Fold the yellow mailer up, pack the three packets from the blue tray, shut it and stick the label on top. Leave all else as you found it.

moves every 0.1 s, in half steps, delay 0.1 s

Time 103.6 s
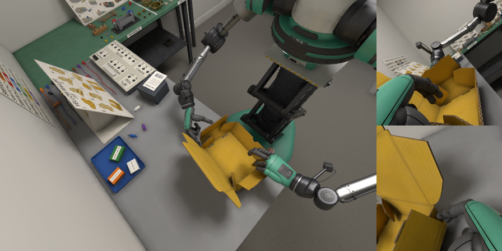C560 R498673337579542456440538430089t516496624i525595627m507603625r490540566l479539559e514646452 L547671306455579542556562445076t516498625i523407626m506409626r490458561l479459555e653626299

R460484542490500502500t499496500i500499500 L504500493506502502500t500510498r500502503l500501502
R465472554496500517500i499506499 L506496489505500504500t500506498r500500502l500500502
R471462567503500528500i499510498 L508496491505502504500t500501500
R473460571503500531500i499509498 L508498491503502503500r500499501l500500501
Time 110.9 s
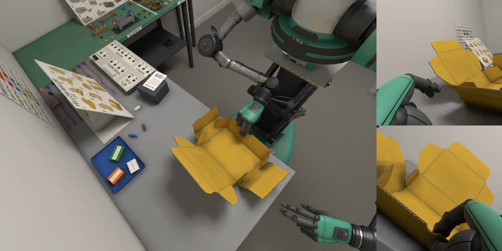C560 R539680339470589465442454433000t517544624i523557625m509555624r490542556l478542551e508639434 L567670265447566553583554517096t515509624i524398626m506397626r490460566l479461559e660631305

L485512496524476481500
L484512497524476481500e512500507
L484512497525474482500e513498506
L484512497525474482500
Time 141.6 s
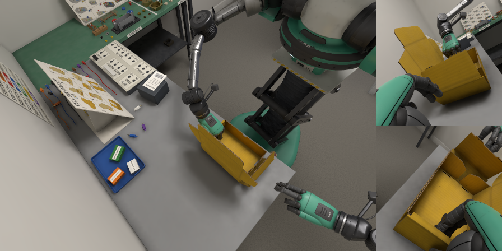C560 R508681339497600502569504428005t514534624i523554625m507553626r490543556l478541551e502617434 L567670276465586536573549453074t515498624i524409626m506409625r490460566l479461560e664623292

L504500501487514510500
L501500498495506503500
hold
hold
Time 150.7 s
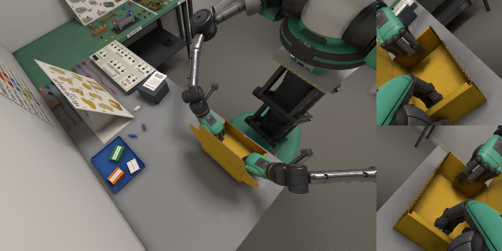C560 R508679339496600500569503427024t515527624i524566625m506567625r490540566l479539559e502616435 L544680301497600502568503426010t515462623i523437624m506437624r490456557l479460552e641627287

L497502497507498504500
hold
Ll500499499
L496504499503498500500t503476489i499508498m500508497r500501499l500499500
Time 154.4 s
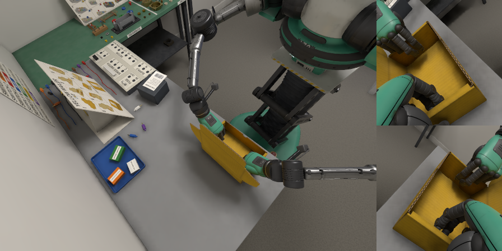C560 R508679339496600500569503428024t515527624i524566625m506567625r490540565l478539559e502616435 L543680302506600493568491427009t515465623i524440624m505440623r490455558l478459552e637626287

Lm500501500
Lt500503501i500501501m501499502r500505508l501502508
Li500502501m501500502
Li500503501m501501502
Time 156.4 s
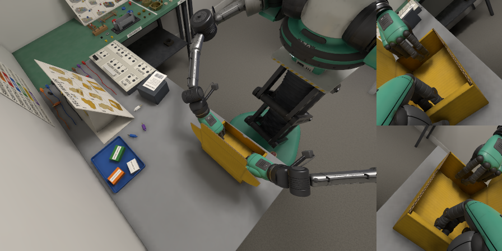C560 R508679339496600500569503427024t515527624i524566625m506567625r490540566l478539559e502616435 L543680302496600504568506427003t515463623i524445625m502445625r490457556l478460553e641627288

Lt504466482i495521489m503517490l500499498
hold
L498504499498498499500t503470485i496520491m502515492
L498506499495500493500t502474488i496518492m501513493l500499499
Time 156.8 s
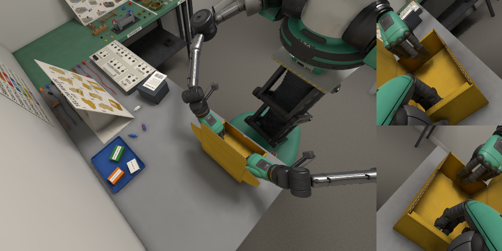C560 R508679339496600500569503428024t515527624i524566625m506567625r490540565l478539559e502616435 L543680302496600504568506427003t515463623i524445625m504445625r490457556l478459551e641627288

L497510500489500488500t501477490i497516493m502512494
L496512499486500486500t502479492i497515494
L497514500484500484500t500480492m503509496
L497516500484500484500i495514494m501507497
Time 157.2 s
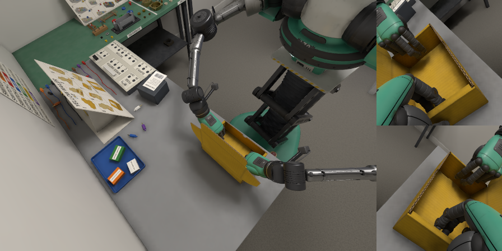C560 R508679339496600500569503427024t515527624i524566625m506567625r490540566l478539559e502616435 L543680302504600495568493427004t515464624i523446625m505445624r490457556l478458551e637627287

L498518499487500487500t500481492i497513494m501506497
Rr500500506 L500518497492500491500t500481493m500505498
Lt500481493i498512495
Li498511495m500503499
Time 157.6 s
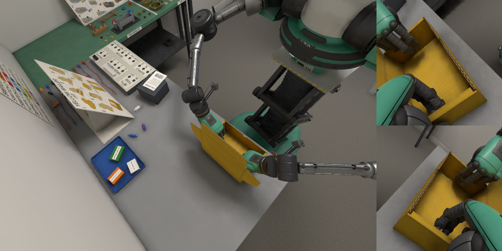C560 R508679339496600500569503427024t515527624i524566625m506567625r490540566l478539559e502616435 L543680302510599488568484428004t514465624i523446625m506446624r490457556l478458550e635627287

Lt500481493
L502516494504502501500t500483494i498510496m500502499
Rr500501505 L504516493512502510500t500485495i499509497m500502500
L505516491520500517500t500486496m500501500e530500501
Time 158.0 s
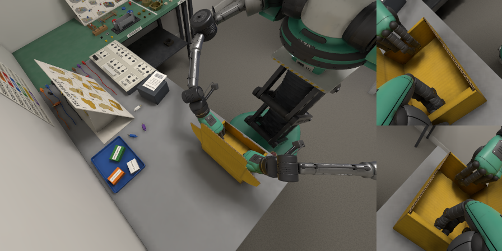C560 R508679339497600500569503427024t515527624i524566625m506567625r490540566l478539559e502616435 L543680302507599492568489427005t514465623i524446625m507445624r490457556l478458550e636627287

L505518491523500519500t500487496
L504518493517500514500
L501518496500500497500t502488496i498507497m499505497
L498520499486500483500i498506498
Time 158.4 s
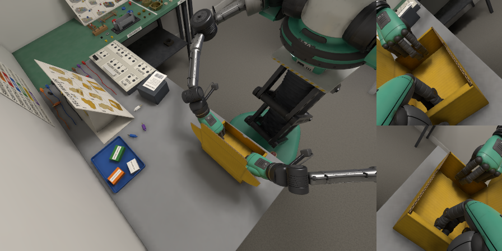C560 R508679339496600500569503427024t515527624i524566625m506567625r490540566l479539559e502616435 L543680302499600500569501427005t514465624i524446625m507445625r490457556l478458550e640626287

L497522500476500475500m499504498
L497520500479500478500t501489497
L500514497494500492500
L502510494509500508500
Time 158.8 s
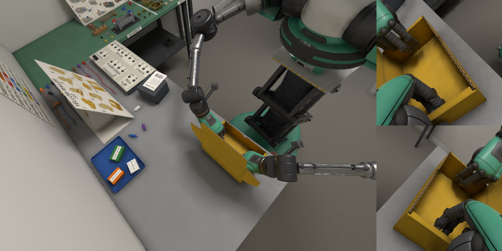C560 R508679339497600500569503428024t515527624i524566625m506567625r490540566l479539559e502616435 L543681302511599488568484428005t514466624i523446625m506446624r490457556l478458550e634626287

Rr499500505 L505508491515500513500m500502500
L504508493515500513500
L502508494
hold
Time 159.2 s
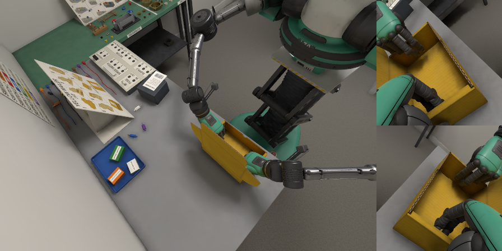C560 R508679339496600500569503427024t515527624i524566625m506567625r490540566l478539559e502616435 L543681302503600496568496427005t514466624i523446625m506445624r490456556l478458550e638626287

hold
Rt500498500i500502500m500502500 Lt501492498i499504498m500502499
Rr500501505 Lt500498500i500501500m500501500r500500501
Lt500501500i500499500m500499500r500500501
Lt500501500i500499500m500498500r500500501
Lt500502500i500498500m500497500r500501500
Rr500501505 Lt500503500i500497500m500497500r500501500
R500518503 Lt500507500i500490500m500492501r500502503l500501501
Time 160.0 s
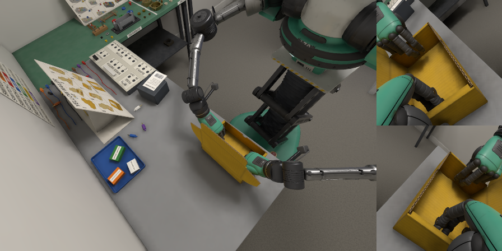C560 R508679339496600501569503428028t515525624i524568625m506569625r490540565l478539559e502616435 L543681302502600496568496427010t514468624i524443626m506443625r490456556l478458550e638626287

Rr501501505 Lt501508500i500488500m500490501r500501505l501502505
Lt501505500r500502507l501502504
Lt501501500i500496500r500503511l501502506
L501512496m500498500r500502510l500500503
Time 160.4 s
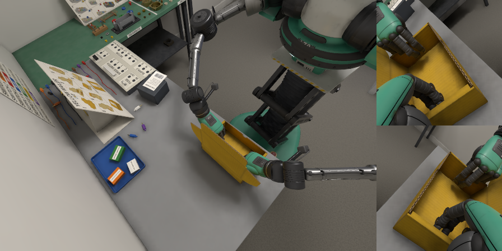C560 R508679339496600501569503427028t515525624i524568625m506569625r491540565l479539559e502616434 L543680302502600496568496427028t515475624i524432626m506433626r490458558l478460554e639626287

Ll500500503
Lr500501509
Lr499500510l501500502
R500510503r499500505 L500508497r499500510
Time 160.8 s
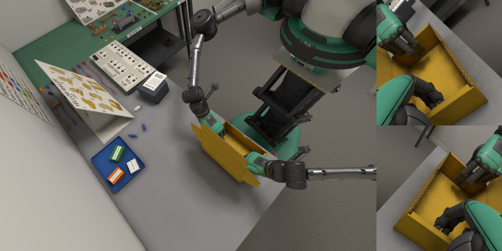C560 R508679339497600501569503427028t515525624i524568625m506569625r491540565l479539559e502616434 L543680302501600496569496427028t515474624i524432626m506432626r490461563l478460558e639626287

R500486503503500497500 L500484497504500498500r499499510
R500458503501500496500 L500458497506500499500r500498509l500501501
R500436500498500496500 L498436499507500501500r500499505
R498434506498500496500r500500499 L505434497506500502500r501500498
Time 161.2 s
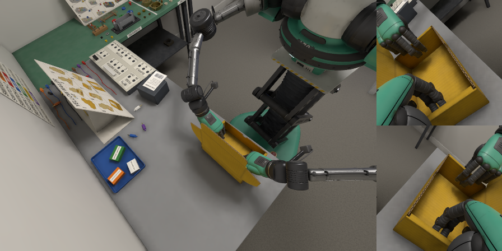C560 R507676339498600501569502427028t515525624i524568625m506569625r490540570l479539559e502615436 L543676301501600498569497427028t515474624i524432626m506432626r489461573l479461559e640625286

R485454521r500500498 L518454484r500501496
R475474526 L526474475r500500495
R483492517r500500498 L518490481r500500495
R493498505r500500498 Lr500499496
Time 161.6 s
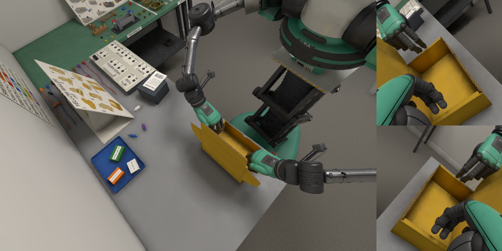C560 R504665343500600500569500427028t515525624i524568625m506569625r490540568l479539559e500612440 L547665298500600500569500427028t515474624i524432626m506432626r490460569l478461560e644621285

Rr500500498 Lr500500498
Lr500500499
hold
hold
hold
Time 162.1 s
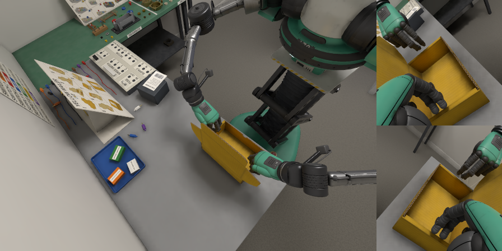C560 R504665343500600501569501427028t515525624i524568625m506569625r490540567l479539559e500612440 L547665298500600500569500427028t515474624i524432626m506432626r490460566l478461560e644621285

hold
R500506500 L503506500
R502512501e499498502 L503512500
R502516501 L500516500
R499516502 L500516500
R498518499 L500516500e500498500
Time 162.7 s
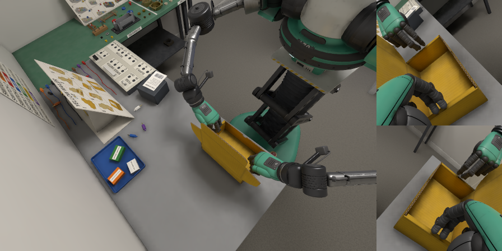C560 R504668343500600501569501427028t515525624i524568625m506569625r490540567l479539559e500612440 L547668298500600500569500427028t515474624i524432626m506432626r490460566l478461560e644622285

R500518500 L500518500
R499518502500500500500i499501500
Rm501500501
Ri500502501 Li501498500m501499500
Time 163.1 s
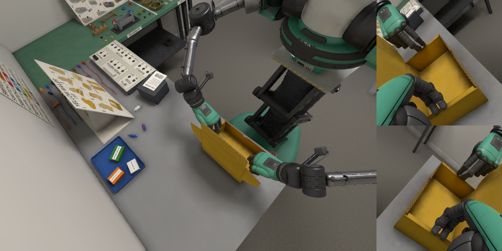C560 R504669343501600499569499427027t515525624i524567625m506568625r490540567l479539559e501612440 L547668298499600501569501427027t515474624i523433625m506433625r490460566l478461560e644621285

hold
Ri500503501
Li500497501m500498501
R496514502i499504501m500501501 L501514498
R496502502 L501500498i500497502
R497488500i499504502 L501488498
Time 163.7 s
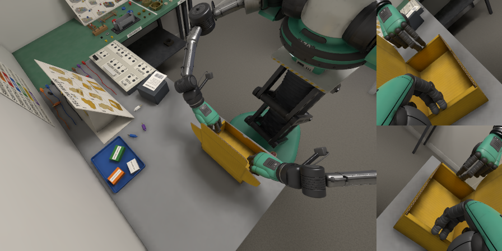C560 R504669343501600499569499427027t515525624i524567625m506568625r490540567l479539559e501612440 L547668298499600501569501427027t515474624i524433625m506432625r490460566l478461560e644621285

R501488498i500503501m500501501 L499488502i500497501
R504494498i501499500m500500501 L496492505i500501500
R506506499i501498499m500499500 L499506504i500502499m500501500
R503514500m500499499 L500514503
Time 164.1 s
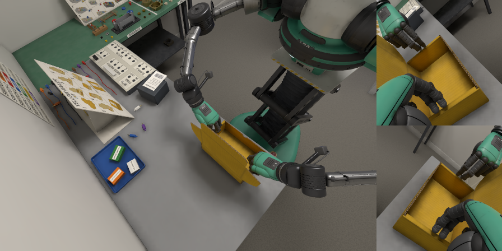C560 R504667343500600500569500427029t515525624i524570626m506569626r490540567l479539559e501612439 L546667298500600500569500427029t515474624i524430626m506431626r490460566l478461560e643621285

R500520500 L500520500
R498520499i500499500 L500520500
R497520500
R496516502m500502502
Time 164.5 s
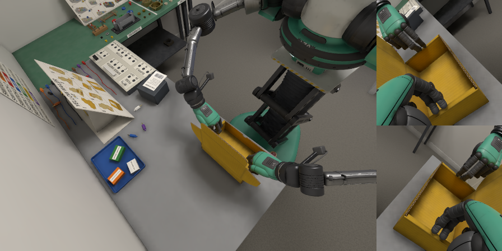C560 R505669342500600499569499427027t515525624i524568625m506567624r490540567l479539559e501613439 L546669299499600500569501427027t515474624i524432625m506433624r490460566l478461560e643622285

R496500502 L501500496m500498502
R496486502i500501500m500503503 L501486496
R498486499m500503502 L497486500
R503492497m500501500 L496492505
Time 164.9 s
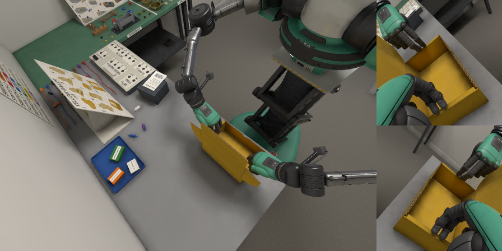C560 R505668343500600500569500427028t515525624i524568625m506568626r490540567l479539559e501613439 L547668298500600500569500427028t515474624i524432625m506431626r490460566l478461560e643621285

R504506498m500499499 L499506504
R503514500 L500514503m500501499
R500520500 L500520500
R500518500 L500518500
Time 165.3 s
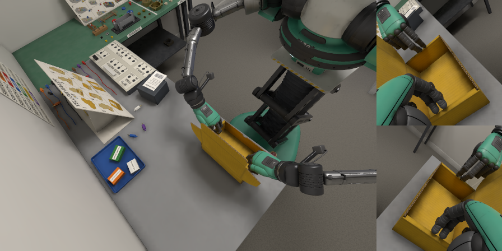C560 R505669342500600500569500427028t515525624i524568625m506568625r490540567l479539559e501613439 L546669299500600500569500427028t515474624i524432625m506431625r490460566l478461560e643622285

R499516502 L501514498
R497512503 L501508498m500500501
R496492502m500502502 L501488498
R499472502t500496500i500503500m500506502e495480503 L501468498t500504500i500496500m500496501
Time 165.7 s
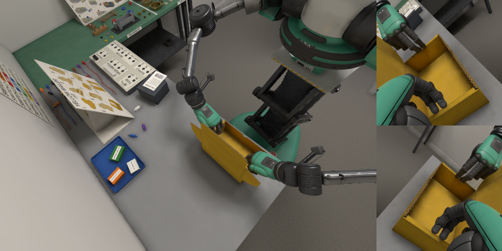C560 R505669342500600499569499427028t515525624i524569625m506567624r490540567l479539559e501613439 L546669299500600500569501427028t515474624i524431625m506432625r490460566l478461560e643622285

R502458501t500491500i500509500m500512501 L502456501t500509500i500490500m500490500
R505458504t500486500i500514500m500514500 L503458505t500515500i500486500m500486500
R503476505t500487500i500513500m500512500 L503474505t500513500i500488500m500488500
hold
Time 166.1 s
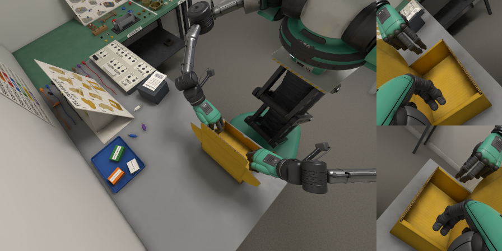C560 R506662342500600500569500427050t515515624i524579625m506580626r490540567l479539559e500610440 L546662299500600500569500427050t515485624i524420625m506420626r490460566l478461560e643620284

R500500500i500503500m500502500
hold
R500498503500502500500t500503500i500497500m500497500 L503498500500498500500
R501486521499516502500t500508500m500497499r500500499 L508490499500484503500
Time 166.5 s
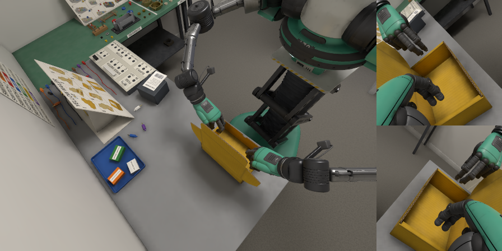C560 R506662342500600500569500427060t515509624i524584625m506584626r490540567l479539559e500609440 L546661299500600500569500427060t515491624i524416625m506416625r490460566l478461560e643619284

R498476543497530500500t500503500i500498500m500498500 L514482499502470504500
R492472553496536502500t501507499i500496500m500496499 L518478500502464507500
R485476555497538500500t500498500i500499500m500499500 L518476500502464507500
R479480553497538500500 L518478497503464505500
